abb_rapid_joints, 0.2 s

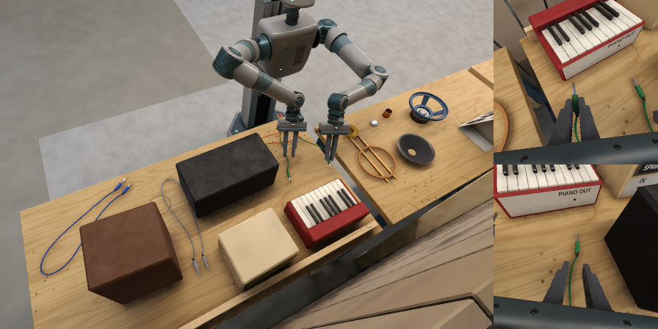R joints -49 140 42 126 -112 66 110, 619 -302 69, 51 -23 -83, -41 -91 0, 28. L joints 92 3 -82 82 -118 79 57, 729 -153 97, 51 -22 -83, -40 -92 0, 12. Torso joints 594. Base. Camera 1174 -907 1168, -45 30 -84, 46 89 8
T_ROB_R: MoveAbsJ [-49.2,139.7,41.8,125.9,-112.1,65.6,110.4], vmax, fine, tool0;
T_ROB_R: g_MoveTo 27.6;
T_ROB_L: MoveAbsJ [91.5,2.8,-81.8,82.1,-117.8,78.9,56.9], vmax, fine, tool0;
T_ROB_L: g_MoveTo 12.3;
Set_torso [594.3];
Set_base [0.0,0.0,0.0];

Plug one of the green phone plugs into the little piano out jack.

T_ROB_R: MoveAbsJ [-51.1,139.4,41.1,123.3,-113.6,63.5,108.2], vmax, fine, tool0;
T_ROB_L: MoveAbsJ [91.5,2.7,-81.8,82.0,-117.8,78.9,56.8], vmax, fine, tool0;
T_ROB_L: g_MoveTo 0.0;
Set_base [0.0,-0.1,0.0];
